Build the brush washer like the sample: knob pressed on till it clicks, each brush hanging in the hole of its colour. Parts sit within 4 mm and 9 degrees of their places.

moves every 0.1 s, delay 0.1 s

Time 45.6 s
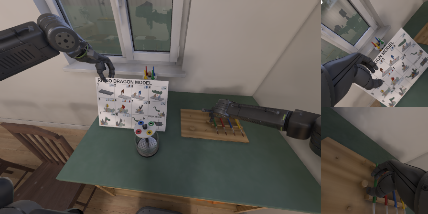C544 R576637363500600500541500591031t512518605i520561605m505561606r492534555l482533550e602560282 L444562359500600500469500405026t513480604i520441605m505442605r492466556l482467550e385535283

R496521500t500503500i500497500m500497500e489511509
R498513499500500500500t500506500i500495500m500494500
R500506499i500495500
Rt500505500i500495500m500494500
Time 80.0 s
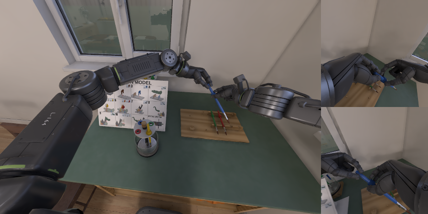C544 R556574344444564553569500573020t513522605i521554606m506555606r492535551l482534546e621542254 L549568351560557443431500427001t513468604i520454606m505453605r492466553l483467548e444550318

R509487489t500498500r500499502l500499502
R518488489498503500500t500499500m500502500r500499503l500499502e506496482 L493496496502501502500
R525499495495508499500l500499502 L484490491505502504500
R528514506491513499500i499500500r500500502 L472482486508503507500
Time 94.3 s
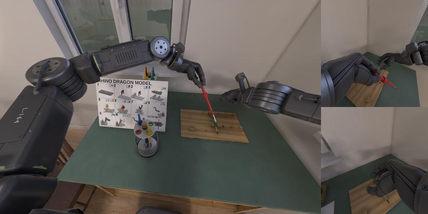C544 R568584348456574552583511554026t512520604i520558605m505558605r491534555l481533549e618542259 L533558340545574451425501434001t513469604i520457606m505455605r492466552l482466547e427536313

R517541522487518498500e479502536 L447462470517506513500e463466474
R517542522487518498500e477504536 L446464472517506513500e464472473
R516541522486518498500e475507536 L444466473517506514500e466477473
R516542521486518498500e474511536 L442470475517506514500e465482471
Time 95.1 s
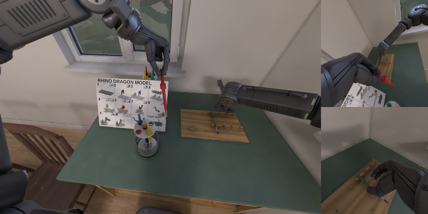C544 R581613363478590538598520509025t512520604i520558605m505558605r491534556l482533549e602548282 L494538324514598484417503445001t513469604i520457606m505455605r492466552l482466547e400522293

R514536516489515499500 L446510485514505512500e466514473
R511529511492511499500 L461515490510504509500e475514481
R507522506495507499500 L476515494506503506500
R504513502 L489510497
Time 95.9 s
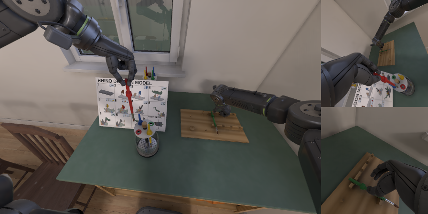C544 R587628369486595529598518489025t512520604i520558605m505558605r491534556l482533549e592557291 L474544320500600500413500450001t513469604i520457606m505455605r492466552l482466547e389528284

hold
hold
hold
R501499499 L502499499
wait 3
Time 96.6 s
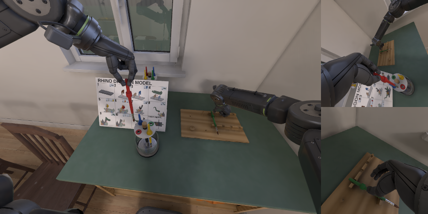C544 R587628369486595529598518489025t512520604i520558605m505558605r491534556l482533549e592557291 L475544320500600500413500450001t513469604i520457606m505455605r492466552l482466547e389527284

hold
L503510501499500500500
L505521503497500501500
L507531505495500501500
L508533506495500501500
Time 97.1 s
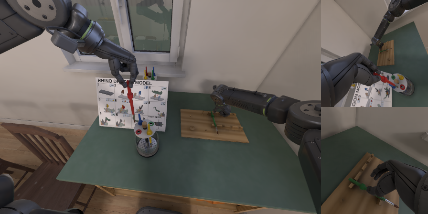C544 R587628369486595529598518489025t512520604i520558605m505558605r491534556l482533549e592557291 L476548321500600498413499450001t513469604i520457606m505455605r492466552l482466547e390529286

L506530504
L503524501498500500500
L500520499
L500516497
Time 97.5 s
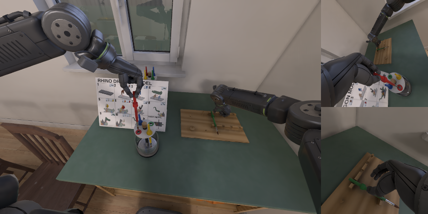C544 R587628369486595529598518489025t512520604i520558605m505558605r491534556l482533549e592557290 L478557323499600494413496451001t513469604i520457606m505455605r492466552l482466547e390532288

L500511498
Le499500499
hold
hold
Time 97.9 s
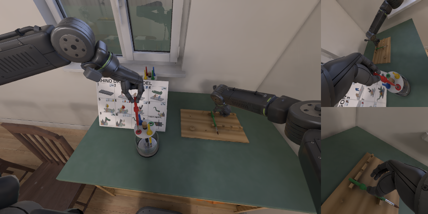C544 R587628369486595529598518489025t512520604i520558605m505558605r491534556l482533549e592557290 L478562322499600493413496451001t513469604i520457606m505455605r492466552l482466547e389533287

hold
hold
R499508503 L499502497i499501499m500503498r500500499
R498516507500500501500 L498505496
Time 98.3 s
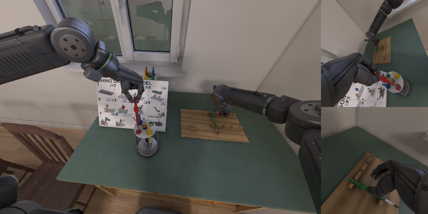C544 R587628369486595529598518489025t512520604i520558605m505558605r491534556l482533549e592557291 L477562322499600493413496451001t513469604i520457605m505455605r492466552l482466547e389533287

R497524509 L497511496l500500499
R496527508 L498516497m500503499
R496525505 L499521497
R496521502t500502500i500498500m500497500 L499524498
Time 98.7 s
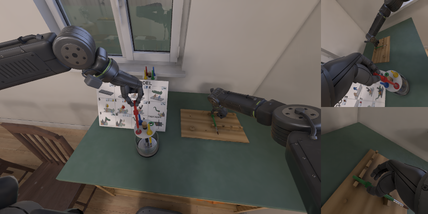C544 R586636372485595529598519489025t512520604i520558605m505558605r491534556l482533549e587562293 L477566321499600493413496451001t513469604i520456605m505455605r492466551l482466546e388534287

R498513500t500504500i500495500m500495500 L499524498
R499507499500499500500t500504500m500495500 L500520498
R500501499t500504500i500495500m500495500 L500513498
Rt500504500i500495500m500495500
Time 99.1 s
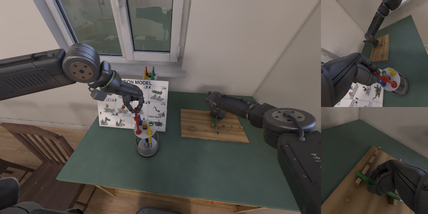C544 R586641373485595529598519489017t513524604i520554605m505553605r491534556l482533549e584566294 L477574321499600493413496451001t513469604i520456605m505455605r492466551l482466546e387538287

Rt500499500i500495500m500495500
Rt500501500i500499500m500499500
Rt501506498i499499499m500498498r500500499l500500499
Rr500500497l500500498
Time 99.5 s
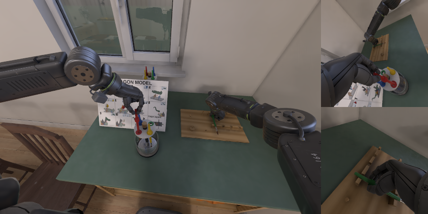C544 R586641373485595529598519489015t513524605i520551605m506551606r491534555l482533549e584566294 L476575321499600493413496451001t513469604i520456605m505455605r492466551l482466546e387538287

Rt501508498i499498499m500497498
Rt500506499i500497499l500500498
Rm499496499r500500498l500500498 L499506497501500499500
L497517495503500498500
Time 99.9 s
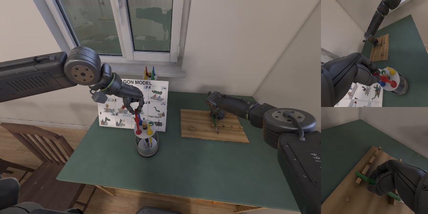C544 R585641373485595529598519489014t513525604i520552605m506552605r491534553l482533547e584566294 L476575321499600493413496451001t513469604i520456605m505455605r492466551l482466546e387538287

R500493498500499500500 L496529494505500497500e489513490
R500483498 L496538494505500497500e490515491
R498472497502497500500m500496499r500501499 L497538495504500497500
R494464493505494500500 L499531496
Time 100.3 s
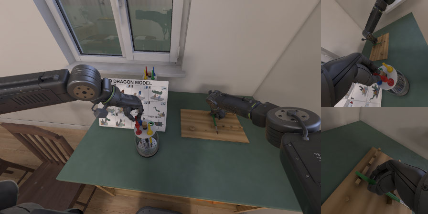C544 R585637373484594529598519491014t512525604i520552605m505551606r491534551l482533546e587563293 L475587320503600499413502450001t513469604i520456605m505455605r492466551l482466546e383544283

R489459489508491501500e529469485 L500521498t500498499i500501500m500501499
R485457485511487501500e532467480 L501510498500499500500t500499500i500499500m500501500
R482456482512485501500 Lt500501500m500499500
R480456479513483501500 Lt500502500i500498500m500498500
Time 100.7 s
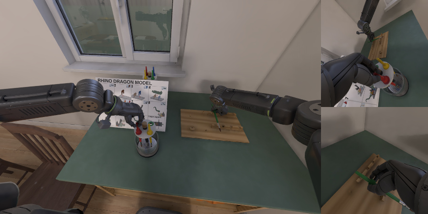C544 R580622369480591537598519506014t512525604i520552605m505551606r492534551l482533546e597552287 L475592320504600499414503450003t513470605i520455605m505454606r492466551l482466546e383546283

R479456479513483501500 L500500499t500503500i500498500m500497500
R479457478513482501500 Lt500503500i500497500m500497500
R479457478513482501500 L500493499t500506500i500491500m500492500r500500502l500500501
R479458477513482501500e522486473 L500480499t500504500l500501502
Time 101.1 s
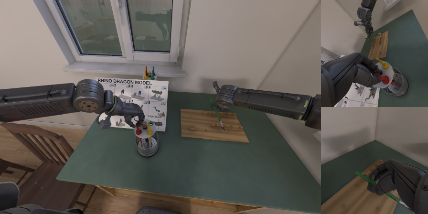C544 R573607362471584546594517529014t512525604i520552605m505551606r492534551l482533546e607546277 L475592320503600499414503450011t512474605i520451605m505450605r492466552l482466546e383546283

R479459476513483501500e520487473 L506465501498499498500m500495500r500500503
R479459476513483501500e519490473 L516455506495498495500l501501502
R480460475513483501500e518493472 L528453512490497492500r500500502l500500501
R480460476513482501500e517495472 L539457518486496489500l500500502
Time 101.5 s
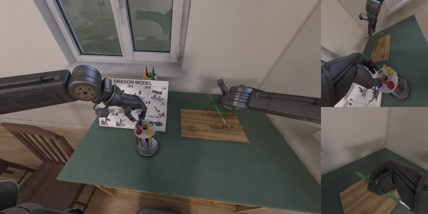C544 R565593355460576551586511550014t512525604i520552605m505551606r492534551l482533546e614542268 L480579322508599494415504448019t512476605i520445605m505445605r492466554l482467549e386541287

R482461476513483501500e517497471 L548464522483495487500
R482461476512483501500e515497472 L552471525482495486500
R484466477511485501500e513500475 L555479528483494486500
R487471482509488501500e510500480 L556485529483494486500
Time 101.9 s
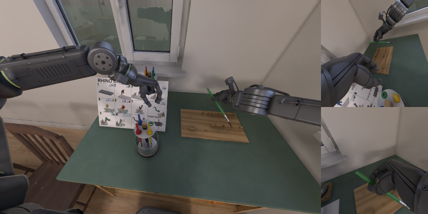C544 R559579347449568553574503567014t512525604i520552605m505551606r492534551l482533546e619541258 L497568330523594474419504442019t512477605i520445605m505445605r492466555l482467550e399536299

R492481487506492501500e506499486 L556490531483493486500
R495489493503495501500e503500493 L556494533483493486500
R498496497e501499497 L556498534483493486500
L556500535483493485500
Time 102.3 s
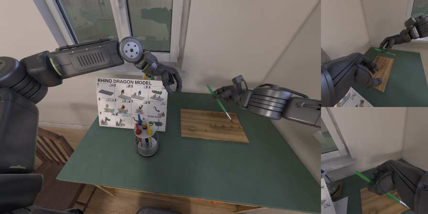C544 R556574344445565553569500572014t513525604i520552605m505551606r492534551l482533546e621541254 L517564340540581458424503435019t512477605i520445605m505445605r492466555l482467550e416539310

L555500535483493485500
L553499535483493486500
L546499532485494487500e554521514
L537499526488495490500
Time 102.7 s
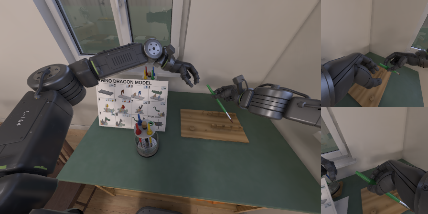C544 R556574344445565553569500572014t513525604i520552605m505551606r492534551l482533546e620540254 L536563352554564445429501430019t512477605i520445605m505445605r492466555l482467550e435547316

L525499517492496493500
L512499509
L503500503
L499500500500499499500
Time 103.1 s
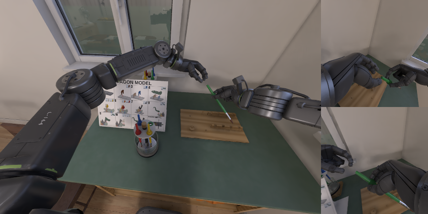C544 R556575344445565553569500572014t513525604i520552605m505551606r492534551l482533546e620540254 L543563356560556443431500428019t512477605i520445605m505445605r492466555l482467550e443549317

hold
hold
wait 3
R498499499 L497499499
hold
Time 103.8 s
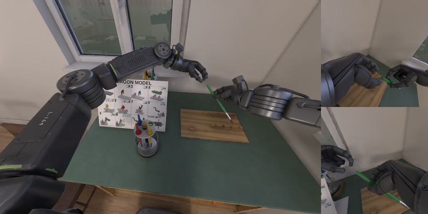C544 R556575344445565553569500572014t513525604i520552605m505551606r492534551l482533546e620540254 L543563356560556443431500427019t512477605i520445605m505445605r492466555l482467550e443550318

hold
hold
hold
L506504492500502503500
Rt500505499i499498500 L512509486501504505500
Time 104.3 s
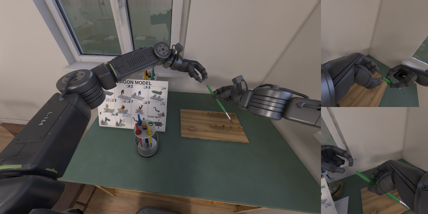C544 R556575344445565553569500572014t513525604i520552605m505551606r492534551l482533546e620540254 L543563356560556443431500427019t512477605i520445605m505445605r492466555l482467550e443550317

L516513482501504504500
L515514483t500497500i500503500m500503500
L509510488500501501500t500495500i500505500m500505500
Rm500497499 L503505493t500495500i500505500m500505500
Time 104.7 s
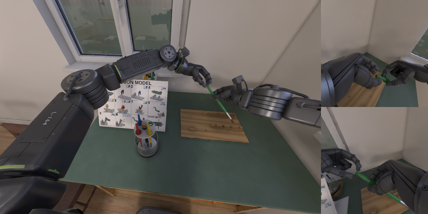C544 R556575344445565553569500572014t512525605i520552605m505551606r492534551l482533546e620540254 L548568351555559441428498430016t512475605i520446605m505446605r492466555l482467550e446550318

Lt500495500i500505500m500506500
Lt500495500i500505500m500506500
Lt500495500i500505500m500506500
Li500506500m500501500
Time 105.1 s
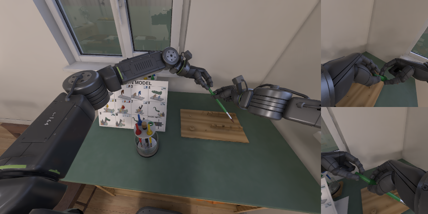C544 R556575344445565553569500572014t512525605i520551605m505551606r492534551l482533546e620540254 L549569350555559441428497430006t513470605i520452606m505452606r492466555l482467550e446550318

Lt500497499i500501500m500503499
Rt500504499i500499500m500498499r500500501l500500501 Lt500495498i499501499m500504498r500500499l501500499
Rt500501500m500499500r500500501l500500501 Lt500494499i499502499m500507498r500500498l501500498
Rt500499500i500501500m500501500r500500499l500500499 Lt500494499
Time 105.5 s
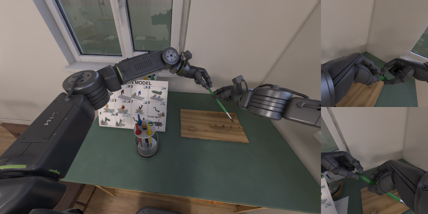C544 R556575344445565553569500572014t512524605i520552606m505551606r492534551l482533546e620540254 L549568350555559441428497430002t513469605i520456605m506452606r492466555l482467550e446550318

Rt500499500m500501500r500500499l500500499 Lm499506498r500500498l500500498
Rt500498500i500503500m500502500
Rt500498500i500503500m500503500
R500498498t500495500i500506500m500507500r500500501l500500501
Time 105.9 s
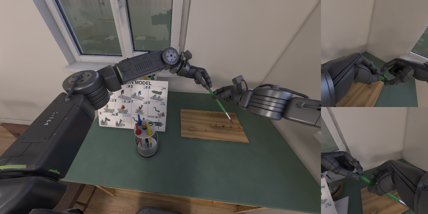C544 R556575344445565553569500572017t512523605i520553606m505553606r492534550l481533545e620540254 L549568350555559441428497430001t513469605i519458605m505453607r492466553l482467548e446550318

R506491492t501496500r500500502
R513484485t501498500m500504499r500500504l500500502 L497498498
R521480478t501501500m500501499l500500502 L491493495503500502500
R527481473r500499502 L483486490507501505500
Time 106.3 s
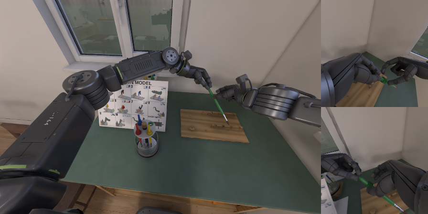C544 R559572341445565553569500572028t512519605i520558606m505559606r492534553l481533547e623541247 L548568350555559441428497430001t513469605i519458605m505453607r492466553l482467547e445550317

R529485470500499500500r500500501l501500501 L472478484511503508500e474473495
R529489470r500500501l501499502 L464471481514504510500e468465491
R527492472r500500501l501500501 L459467480515505512500e468461488
R522494477l500500501 L457465481516505513500e469462485
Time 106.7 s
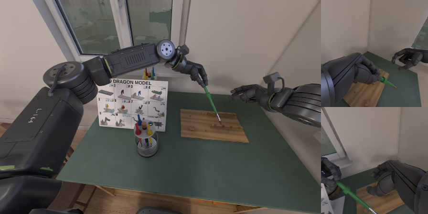C544 R569567331444564552569500573026t513520605i520559606m505559605r492534555l482533549e626547232 L539561346547571448427500432001t513469605i519458605m505453607r492466552l482467547e434538315

R514496485l500500501 L456464481516505513500e470464483
L455464482517505513500e471467481
R501499497 L454465482517505513500t498495498r500499499l500499499e471470479
L453467482516505514500e473473478
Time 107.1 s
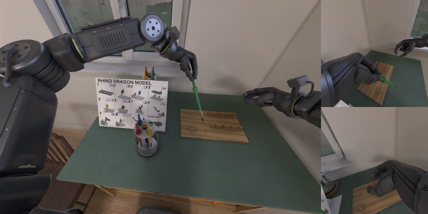C544 R574566327444564552568500573026t513520605i520559606m505559605r492534556l482533550e627550227 L526551341535585460423501436001t513469605i519458605m505453607r492466552l482467547e426529311

R499499499 L451471482516505514500e472477477
L450475482516505514500
L449482483517505513500
L448490485517505513500
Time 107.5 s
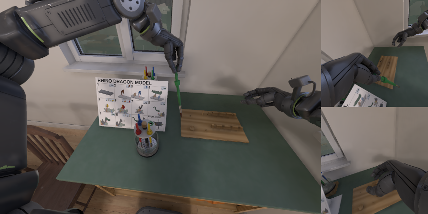C544 R574565326444564552568500573026t513520605i520559606m505559605r492534556l482533550e627550226 L507541335517596479420501441001t513469605i519458605m505453607r492465552l482466546e413520301

L451500487515504512500
L457507489513504511500e472502481
L469511492509503508500
L481512495506502506500
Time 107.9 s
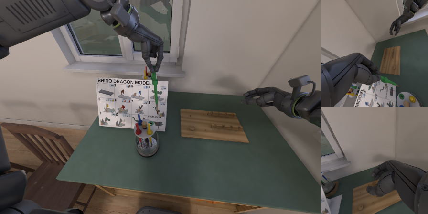C544 R574565327444565552568500573026t513520605i520559606m505559605r492534556l482533550e627550226 L491541332504600496417501445001t513469605i519458605m505453607r492465552l482466546e402520294

L491509497
hold
hold
hold
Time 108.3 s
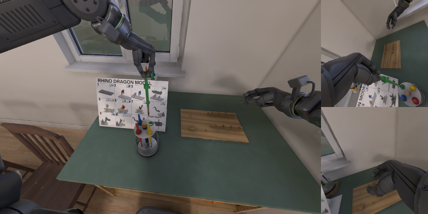C544 R574566327444565552568500573026t513520605i520559606m505559605r492534556l482533550e627550226 L487544332500600500416500446001t513469605i519458605m505453607r492465552l482466546e401521293

hold
L503509500500500501500
L506520502500500502500
L508530504499500503500
